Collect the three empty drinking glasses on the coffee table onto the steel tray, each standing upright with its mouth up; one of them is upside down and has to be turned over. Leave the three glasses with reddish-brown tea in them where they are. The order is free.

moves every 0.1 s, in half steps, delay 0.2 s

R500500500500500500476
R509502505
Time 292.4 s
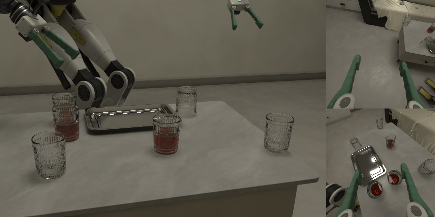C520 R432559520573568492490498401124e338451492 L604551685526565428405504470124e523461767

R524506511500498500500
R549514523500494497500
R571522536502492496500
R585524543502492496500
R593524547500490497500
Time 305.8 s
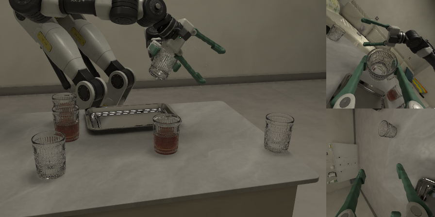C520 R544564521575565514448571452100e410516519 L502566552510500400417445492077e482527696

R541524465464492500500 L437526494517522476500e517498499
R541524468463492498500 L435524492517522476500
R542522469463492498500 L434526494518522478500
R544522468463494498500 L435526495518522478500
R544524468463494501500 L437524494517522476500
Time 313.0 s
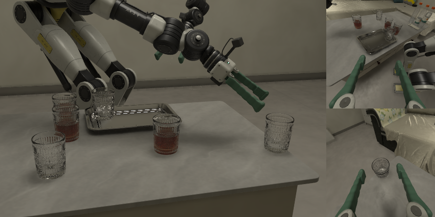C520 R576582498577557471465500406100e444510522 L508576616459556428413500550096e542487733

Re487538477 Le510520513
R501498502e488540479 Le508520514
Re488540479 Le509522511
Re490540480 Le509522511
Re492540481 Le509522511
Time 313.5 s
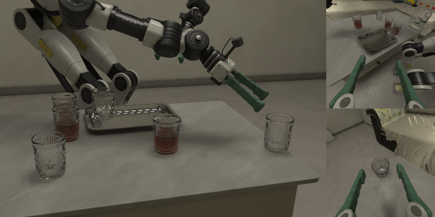C520 R576582498577557471465500406100e440522515 L508576616459556428413500550096e544493737

Re494538482 Le509522511
R500500500e495534484 L500500500e507520509
Re497528487 Le508516507
R500502500e498524491 Le507514505
Re499518493 L500502500
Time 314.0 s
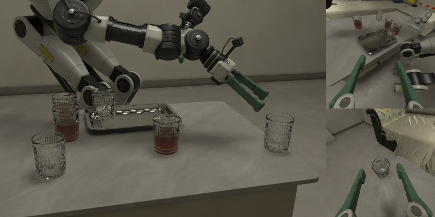C520 R576582498577557471465500406100e438531511 L508576616459556428413500550096e546498739

R500504500 L500502500500500500500
hold
R500502500
hold
hold
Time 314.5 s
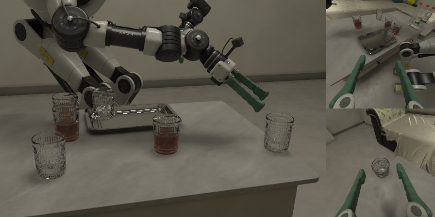C520 R576582497577556471465500406100e438534509 L508576616459556428413500550096e547500740

R506512498
R516522495
R530540489
R540552486
R540558486 L500500500
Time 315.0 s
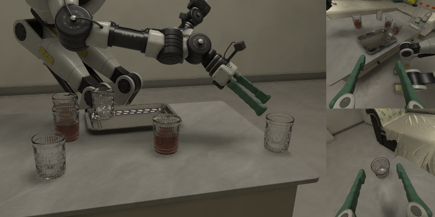C520 R579585497577557471465500406100e440534510 L508577616459556428413500550096e547500740

R537552486
R531544488
R525534490
R518526494
R510516497500500500460
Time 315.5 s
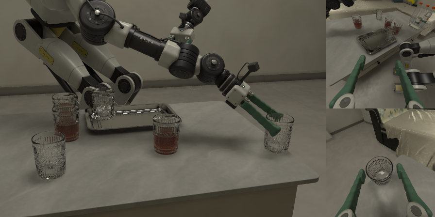C520 R589599493577556471465500406100e454531518 L508577616459556428413500550096e547500740

R504508499500500500460
R502504499500500500460
R502502499500500500468
hold
R500500500
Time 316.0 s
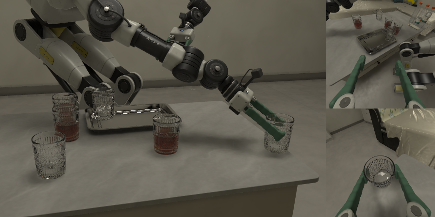C520 R591602492577556471465500406077e460528522 L508577616459556428413500550096e547500740

hold
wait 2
R500484500
R497466502
R487444510500494500500e455516462
R476432519500490500500
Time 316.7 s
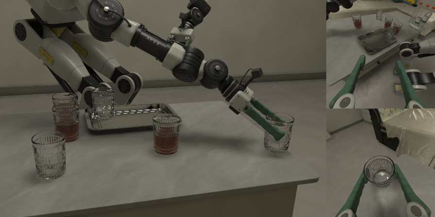C520 R591600492577557471465500406076e458529520 L508577616459556428413500550096e547500740

R462432530500486500500
R446440545499482498500
R431456554500476497500
R425468559502472499500
R421478562502472499500
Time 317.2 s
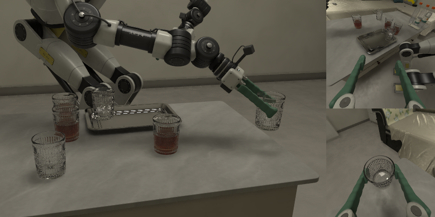C520 R580584501580557480476499403076e438533507 L508577616459556428413500550096e547500740

R419486566500472500500
R418494567500472500500
R418498567502470499500
R417500566503470500500e430494479
R417502566501472502500e434492481
